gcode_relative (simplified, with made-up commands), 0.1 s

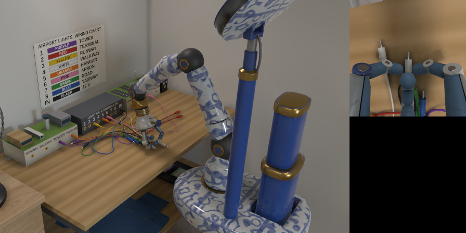R 415 -11 5, -32 0 -95, 61 77 -21, 21, tips 0 -18 133, 15 9 132, 18 -10 95. Base. Camera -513 1217 960, 49 -74 -46, -82 -57 4

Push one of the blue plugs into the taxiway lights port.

G91 G1 X0.0 Y0.0 Z-1.0 A0.0 B0.0 C0.0 S21.5
